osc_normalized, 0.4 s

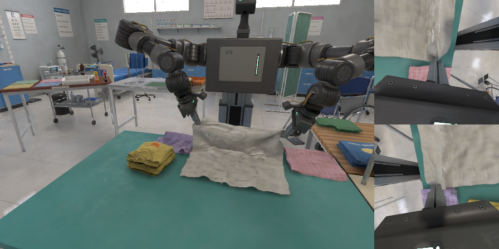R 385 -178 944, -31 35 -89, 94 -2 -33, 2. L 410 188 926, -36 -33 -87, -93 14 33, 2. Base. Camera 1242 -55 1277, -91 -18 -37, -19 98 0

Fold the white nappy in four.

[0.235, -0.019, -0.211, -0.061, 0.015, 0.013, 1.00, 0.193, -0.026, -0.183, 0.091, -0.008, -0.016, 1.00, 0.000, 0.000, 0.000]
